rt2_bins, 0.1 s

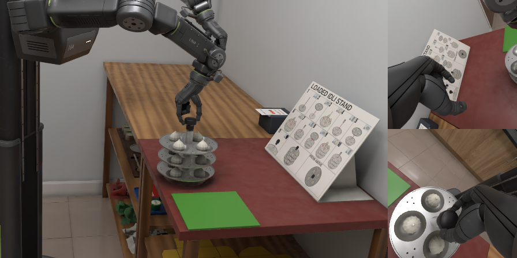R 510 -33 192, 23 12 -97, -84 -48 -26, 20, tips 12 16 104, 13 62 105, 5 37 60, -8 34 53, -18 33 49. L 513 191 350, 0 0 -100, -97 26 0, 25, tips 12 -13 104, 13 -65 105, 5 -37 62, -8 -34 56, -18 -33 50. Base. Camera 869 -1511 703, -21 92 -33, 96 26 9

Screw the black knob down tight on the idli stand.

0 128 128 128 129 127 88 239 128 128 128 128 128 128 128 128 127 128 128 128 128 128 128 128 128 128 128 128 128 175 128 128 128 128 128 128 128 128 128 128 128 128 128 128 128 128 128 128
